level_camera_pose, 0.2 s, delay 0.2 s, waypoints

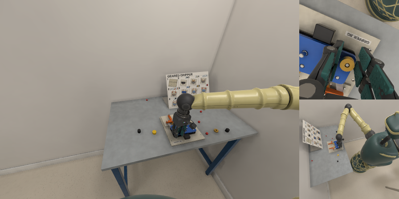R 175 515 393, 0 100 0, -95 0 -32, 32. Base. Camera 576, 0 57 82, 100 0 0
R544629348500600500405500468032 B500500500

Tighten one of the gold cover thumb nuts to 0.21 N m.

R544629348500600500405500468000
